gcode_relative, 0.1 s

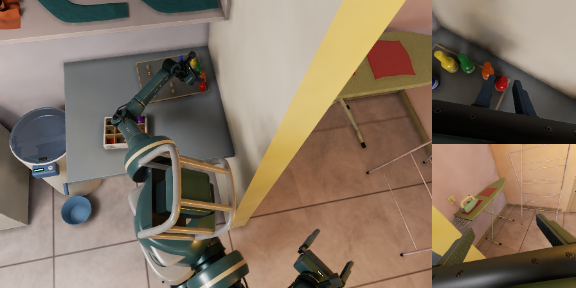R 353 -315 485, 91 24 -33, 24 -97 -5, 110. L 458 595 124, 67 -1 -74, -2 -100 -1, 32. Base. Camera -42 -220 1433, 27 33 -91, 85 -52 6

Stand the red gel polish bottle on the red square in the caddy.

T2 G91 G1 X2.3 Y-0.4 Z-5.9
